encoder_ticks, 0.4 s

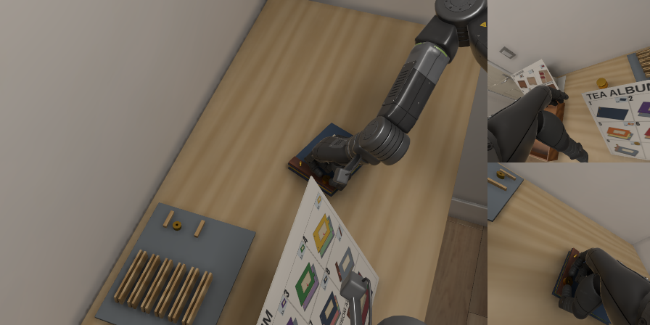R joints 106 79 -123 128 -139 81 -70, 393 -405 23, 0 0 -100, 64 -77 0, 9, tips 17 30 106, 18 64 108, 7 44 74, -10 40 66, -22 39 60. L joints 91 26 -45 86 51 -107 38, 588 171 318, 0 0 -100, -100 0 0, 96, tips 15 12 123, 21 -106 124, 4 -106 125, -13 -107 122, -28 -104 102. Torso joints 240. Base. Camera 649 405 1116, -6 -63 -78, -99 13 -2
3254,2943,646,3501,461,2970,1254,9,17,30,106,18,64,108,7,44,74,-10,40,66,-22,39,60,3084,2349,1540,3022,2623,834,2484,96,15,12,123,21,-106,124,4,-106,125,-13,-107,122,-28,-104,102,240,0,0,2048

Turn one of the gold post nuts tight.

3238,2914,644,3489,469,3002,1331,4,18,33,105,18,58,106,7,44,74,-10,40,65,-21,39,59,3078,2350,1539,3023,2622,838,2484,96,15,12,123,21,-106,124,4,-106,125,-13,-107,122,-28,-104,102,244,0,0,2048
